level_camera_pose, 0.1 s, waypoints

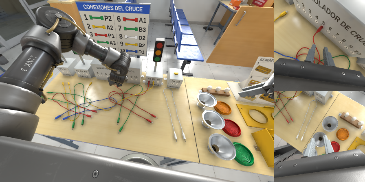R 432 320 251, -25 91 34, 81 0 59, 26. L -137 518 495, -21 81 55, 93 0 36, 25. Base. Camera 616, 0 78 62, 100 0 0
R608580313475591534581500559026 L466629374479581555593500536025 B500500500

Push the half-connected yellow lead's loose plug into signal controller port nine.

L448630375471582550587500550025
